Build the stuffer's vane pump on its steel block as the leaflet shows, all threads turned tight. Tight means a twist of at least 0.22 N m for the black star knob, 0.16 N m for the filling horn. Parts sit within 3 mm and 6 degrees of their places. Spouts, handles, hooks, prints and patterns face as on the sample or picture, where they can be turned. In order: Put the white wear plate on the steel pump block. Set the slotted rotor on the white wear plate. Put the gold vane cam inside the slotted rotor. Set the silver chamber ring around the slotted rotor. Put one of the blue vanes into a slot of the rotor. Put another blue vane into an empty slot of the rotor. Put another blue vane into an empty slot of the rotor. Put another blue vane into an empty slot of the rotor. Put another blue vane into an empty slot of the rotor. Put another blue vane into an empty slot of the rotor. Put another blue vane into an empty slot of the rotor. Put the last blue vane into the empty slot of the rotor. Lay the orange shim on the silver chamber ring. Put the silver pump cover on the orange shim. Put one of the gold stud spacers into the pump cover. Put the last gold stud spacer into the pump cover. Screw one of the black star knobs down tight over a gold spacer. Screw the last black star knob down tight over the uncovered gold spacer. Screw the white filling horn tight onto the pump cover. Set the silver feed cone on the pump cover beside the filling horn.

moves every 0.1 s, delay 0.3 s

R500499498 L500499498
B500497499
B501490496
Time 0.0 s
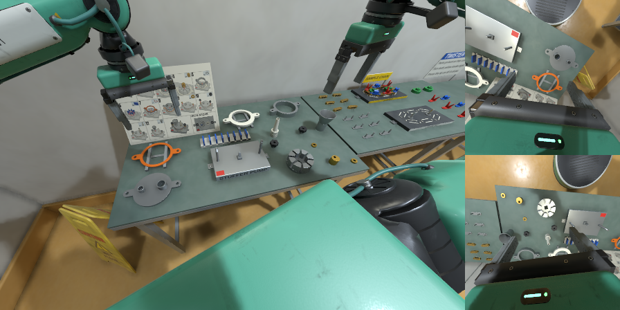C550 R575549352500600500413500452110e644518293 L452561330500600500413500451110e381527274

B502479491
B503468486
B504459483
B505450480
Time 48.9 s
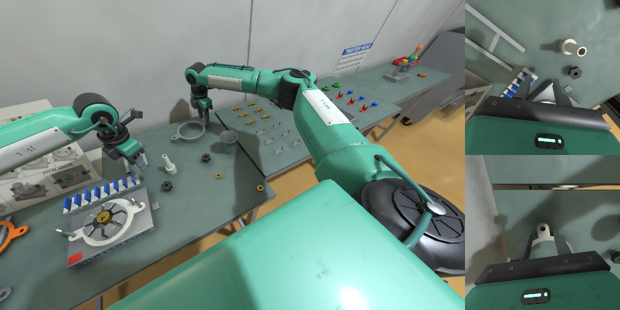C550 R467622406499600499562500422046e551559364 L422608329500600500592500460046e363556257

L510503533500454500500
L509502532501453501500
L509502532501453501500
L509502532501453500500
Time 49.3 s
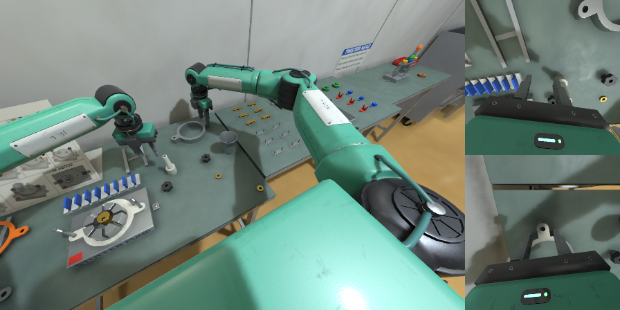C550 R467622406499600499562500422046e551559364 L426610343500600500597500525046e370557268

L510502532501454500500
L509503532501454500500
L510503533500454500500
L509503532500454500500
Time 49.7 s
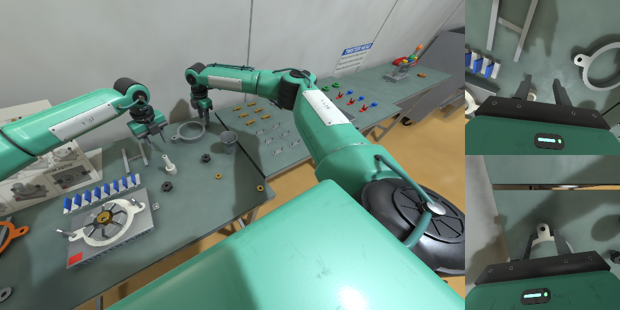C550 R467622406499600499562500422046e551559364 L430611357500600500560500580046e380558278

L509503531501454500500
L507509526501455501500
L506515520501457501500
L503517511501467500500
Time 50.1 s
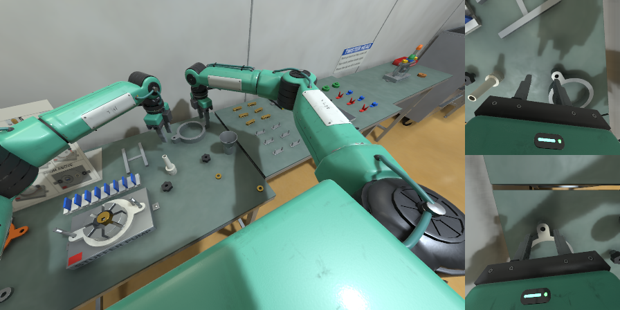C550 R467622406499600499562500422046e551559364 L433613371500600499498501600046e392559287

L501514503501478500500
L499508499500489500500
L500503498
hold
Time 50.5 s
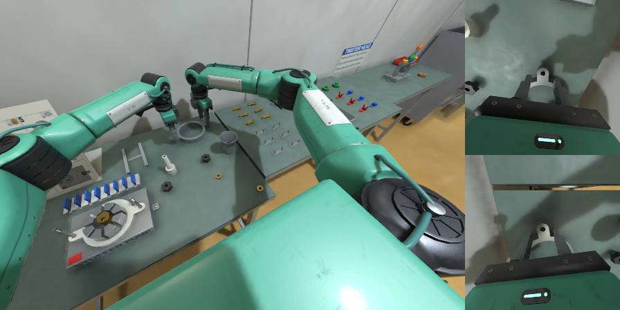C550 R467623406498600499562500422046e550559364 L436618380500600500443500582046e402561292

hold
hold
hold
L499498498
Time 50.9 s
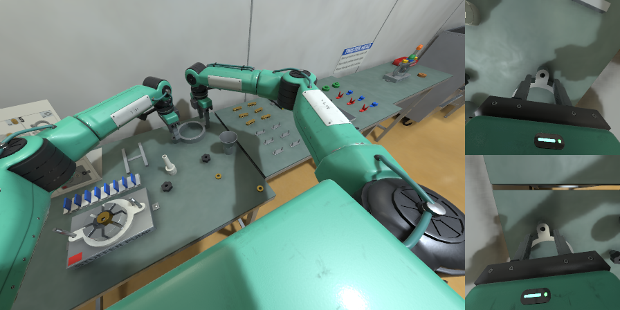C550 R467622406498600499562500422046e551559364 L436621380500600500436500576046e403563293

L498498497
hold
hold
L500499499
hold
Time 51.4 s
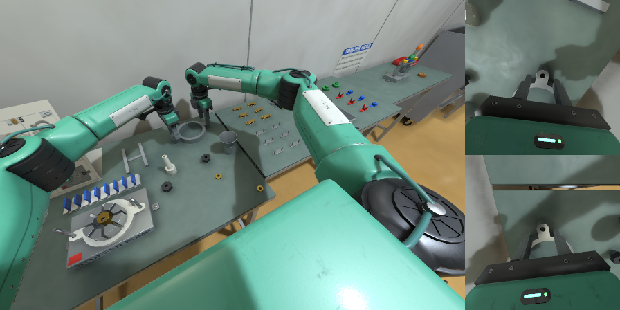C550 R467622406498600499562500422046e551559364 L435621380500600500436500577046e402563292

hold
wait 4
R501504499 L500503498
R501509498500500499500 L501507498
R501514498 L501512498
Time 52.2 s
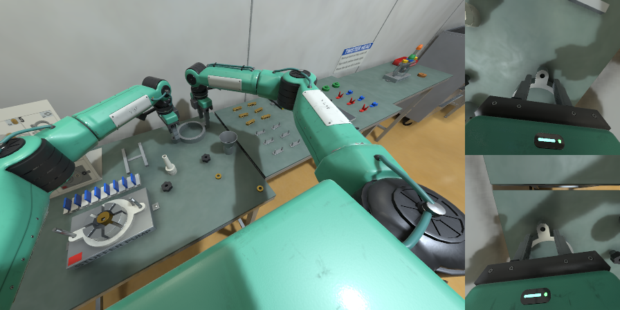C550 R467622406499600499562500422046e551559364 L435621380500600500436500577046e402563292

R500514499 L500513498
R500513499 L500512498
R500510498500499500500 L500509498
R500505498 L500505499
